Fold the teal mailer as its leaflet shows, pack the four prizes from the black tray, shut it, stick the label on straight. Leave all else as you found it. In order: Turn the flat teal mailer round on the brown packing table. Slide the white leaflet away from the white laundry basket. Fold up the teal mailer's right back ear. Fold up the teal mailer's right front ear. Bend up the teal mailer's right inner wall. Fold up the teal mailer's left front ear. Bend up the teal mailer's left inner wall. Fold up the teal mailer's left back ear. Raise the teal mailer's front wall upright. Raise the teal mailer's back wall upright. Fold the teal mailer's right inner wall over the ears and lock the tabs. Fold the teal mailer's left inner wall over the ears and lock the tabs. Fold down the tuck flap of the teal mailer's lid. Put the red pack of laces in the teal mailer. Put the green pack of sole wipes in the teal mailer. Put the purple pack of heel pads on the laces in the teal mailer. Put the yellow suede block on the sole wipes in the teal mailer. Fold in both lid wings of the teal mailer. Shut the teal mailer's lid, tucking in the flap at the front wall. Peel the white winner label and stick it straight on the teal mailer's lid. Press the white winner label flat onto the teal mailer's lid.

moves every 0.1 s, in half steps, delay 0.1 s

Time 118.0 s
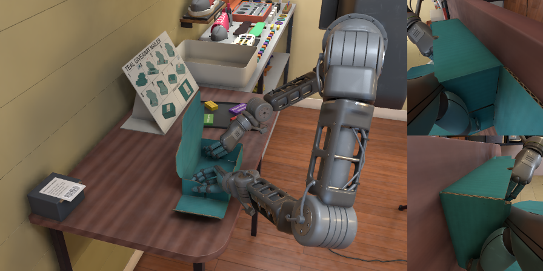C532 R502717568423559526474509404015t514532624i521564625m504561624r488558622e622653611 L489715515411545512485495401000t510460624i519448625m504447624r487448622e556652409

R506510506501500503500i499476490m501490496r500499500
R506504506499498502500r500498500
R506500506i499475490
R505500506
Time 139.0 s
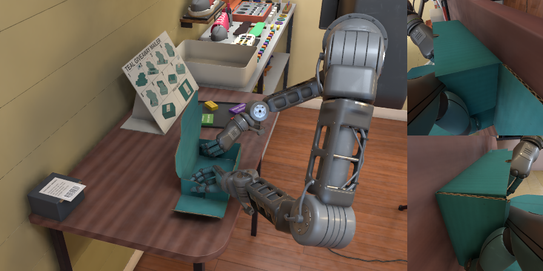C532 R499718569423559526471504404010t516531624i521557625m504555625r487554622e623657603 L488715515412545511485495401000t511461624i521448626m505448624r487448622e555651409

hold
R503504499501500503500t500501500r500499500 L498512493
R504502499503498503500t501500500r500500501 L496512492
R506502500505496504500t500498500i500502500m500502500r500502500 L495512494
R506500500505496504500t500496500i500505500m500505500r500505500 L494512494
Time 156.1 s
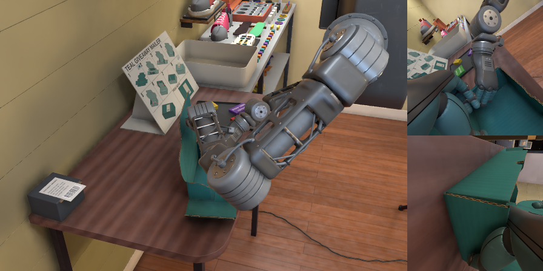C532 R501718568421555527479517404005t515540623i521560624m504559625r488557621e623656605 L500694533494600507482506402035t515477624i521427626m504427625r487428622e515635422

R506508502503516505500 L480506404505508497500t500501500i500501500m500501500
R505508504503516505500e531518434 L478506405505508497500
R503508503505514506500e525516441 L475506406506508500500
Re518510457 L475508406509508499500
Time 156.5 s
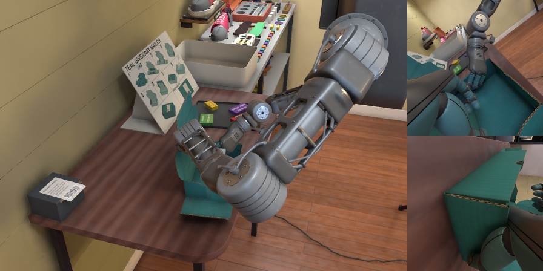C532 R502718568423555532473517405005t515540623i521560624m504559625r488557621e626658598 L496695513496599512476511403033t515477624i521429625m504429625r487428622e519627406

L479512414516506495500
L482518419528502492500
L482522423532500491500
L482522425534500492500
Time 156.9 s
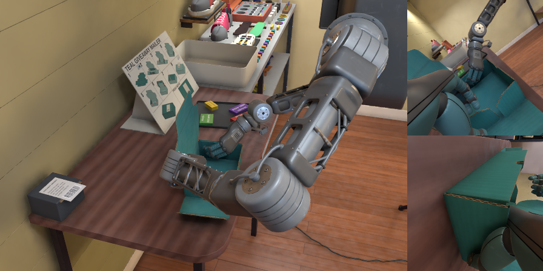C532 R502718569423555532472517405005t515540623i521560624m504559625r488557621e627658597 L491697495501596528474527407034t515477624i521429625m504429625r487428622e527622395

L482520425537500491500
L483520428535500490500
L490512453523500495500
Rt502515494m501492496
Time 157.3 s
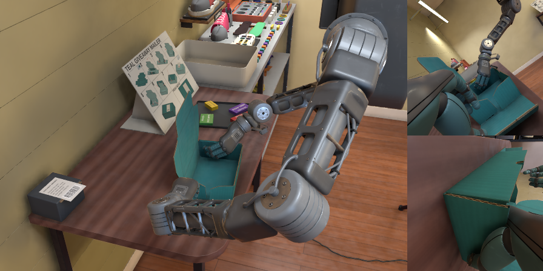C532 R502718569423555532472517405005t515540623i521560624m504559625r488557621e627658597 L487701481507585551477552418034t515477624i521429625m504429625r487428622e535626392

hold
hold
L524516497498496499500
L545534495500492500500e521496486
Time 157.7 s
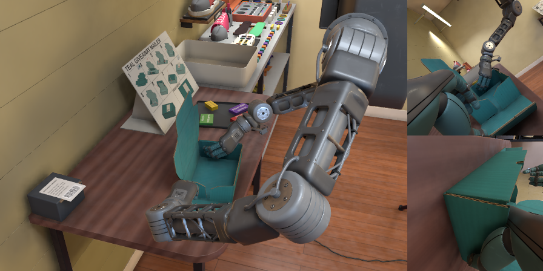C532 R502718569423555533472517405005t515540623i521560624m504559625r488557621e627658597 L487701481507585553477553418034t515477624i521429625m504429625r487428622e536627392

L542550499500490500500
L521554507500490500500
L512536527
L510512541t500496500i500505500m500505500r500505500
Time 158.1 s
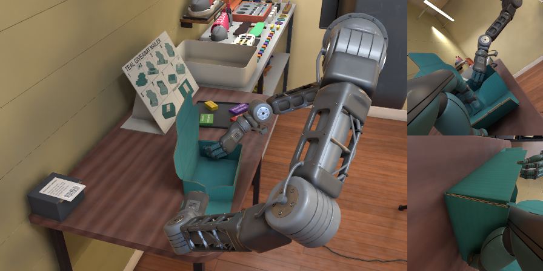C532 R502718569423555533472517406005t515540623i521560624m504559625r488557621e627659597 L494710481504585553483553417034t515477624i521429625m504429625r487428622e540629392

L504498533497500501500
Li500505500m500505500r500505500
L501496498497500501500t500502500i500505500m500505500r500505500
L501498498i500505500m500505500r500505500
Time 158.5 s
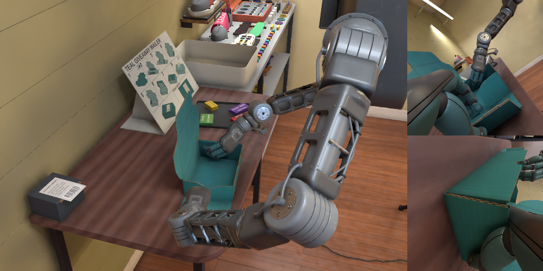C532 R502718569423555533472517406005t515540623i521560624m504559625r488557621e627659596 L495711487503585552483552416025t515474624i521434626m504434625r487434622e540632394

L501498498498500499500i500506500m500505500r500505500
L500498500498500499500i500506500m500505500r500506500
L500498500497500501500i500506500m500505500r500506500
Rt503514495 L502498501497500501500i500506500m500505500r500506500
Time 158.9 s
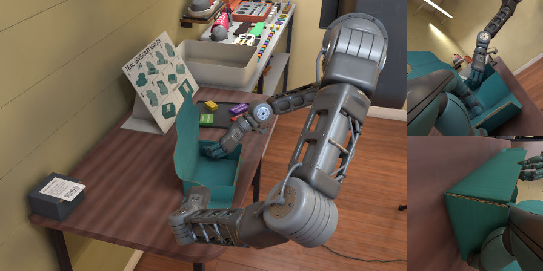C532 R502718569423555533472517406005t515540623i521560624m504559625r488557621e627659596 L495711487503586551483551416021t515477624i521441626m504441625r487440622e539631393

L501498498i500506500m500505500r500506500
L501498498498500499500i500506499m500505500r500506500
L500498500496500499500m500505500
L500498500t500492499i500504498m500501499
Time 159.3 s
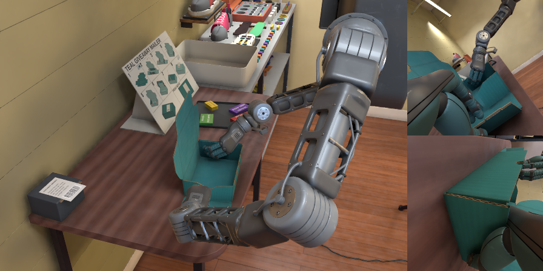C532 R502718569423555533472517406005t515539623i521560624m504559625r488557621e627659596 L495710487503587549483549415015t515477624i521449625m504447625r487448622e539630393

R501508498503506505500 Lt501484497i499506497m500502498r500504500
L501500498499500502500t502478494i499509496m500503497
Lt502482495i499508497
Lt501485496i499510497m501504499r500502499
